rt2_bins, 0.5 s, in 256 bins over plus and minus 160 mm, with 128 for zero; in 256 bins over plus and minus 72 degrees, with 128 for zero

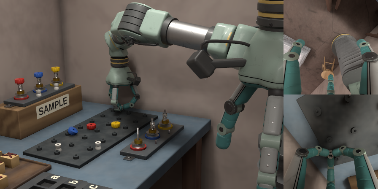R 79 -807 18, 0 0 -100, 89 -45 0, 10, tips 0 -13 132, 11 6 132, -11 6 132. L 444 86 258, 0 0 -100, 0 -100 0, 142, tips 0 82 147, 71 -41 147, -71 -41 147. Base. Camera 826 362 468, -56 -78 -28, -81 59 -2

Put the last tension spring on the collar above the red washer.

0 132 136 172 128 128 132 255 128 128 128 128 128 129 128 128 129 128 128 128 128 128 128 0 128 128 128 128 128 128 128 128 128 128 128 128
